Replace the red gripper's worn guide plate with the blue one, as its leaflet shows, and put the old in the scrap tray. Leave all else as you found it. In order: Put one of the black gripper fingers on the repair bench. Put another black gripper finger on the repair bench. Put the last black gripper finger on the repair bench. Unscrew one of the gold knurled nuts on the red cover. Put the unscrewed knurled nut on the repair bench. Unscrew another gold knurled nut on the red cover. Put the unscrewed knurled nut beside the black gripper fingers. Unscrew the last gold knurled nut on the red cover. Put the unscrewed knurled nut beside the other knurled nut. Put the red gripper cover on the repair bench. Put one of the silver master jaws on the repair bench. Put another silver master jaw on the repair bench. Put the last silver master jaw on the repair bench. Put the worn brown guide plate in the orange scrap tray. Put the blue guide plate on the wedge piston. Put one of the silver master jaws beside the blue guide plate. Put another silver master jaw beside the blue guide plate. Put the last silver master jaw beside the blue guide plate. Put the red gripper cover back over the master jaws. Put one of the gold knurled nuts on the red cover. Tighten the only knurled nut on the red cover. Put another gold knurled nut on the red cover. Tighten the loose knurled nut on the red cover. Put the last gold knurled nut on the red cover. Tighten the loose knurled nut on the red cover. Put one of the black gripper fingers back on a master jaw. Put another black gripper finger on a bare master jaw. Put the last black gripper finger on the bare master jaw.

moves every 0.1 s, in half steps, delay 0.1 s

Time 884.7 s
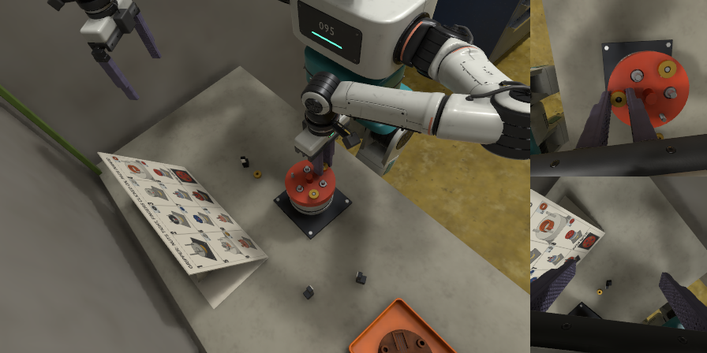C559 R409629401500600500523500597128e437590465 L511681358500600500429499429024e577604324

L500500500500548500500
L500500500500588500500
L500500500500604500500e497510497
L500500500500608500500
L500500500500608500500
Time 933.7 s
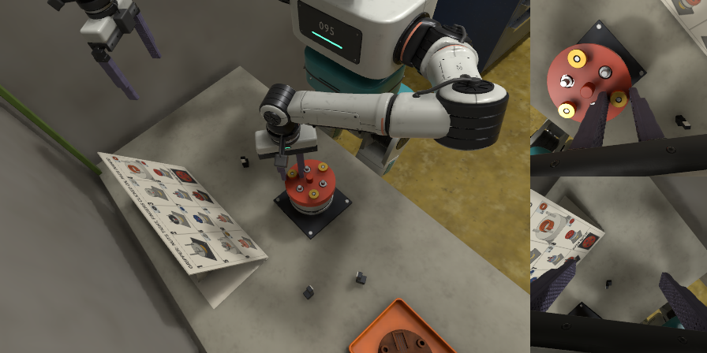C559 R409629401500600500523500597128e437590465 L491682354499600500402500482033e560600328

L500500500499400498500
L500500500500438500500
hold
L502500499500498500500
L500500500500500500467
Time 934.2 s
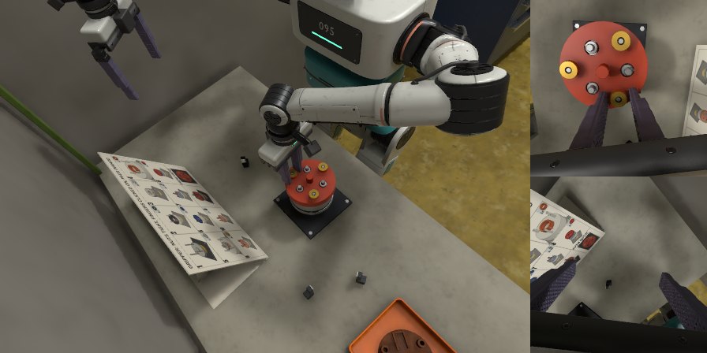C559 R409629401500600500523500597128e437591465 L491682355500600500436500423033e560596330

hold
hold
hold
hold
hold
L500500500500508500500
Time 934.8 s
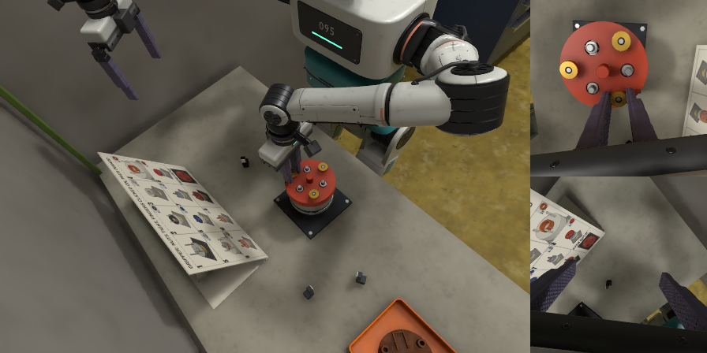C559 R409629401500600500523500597128e437591465 L491682355500600500436500423023e560596330

L500500500500546500500
L500500500500588500500e500514492
L500500500500606500500
L500500500500608500500
L500500500500608500500
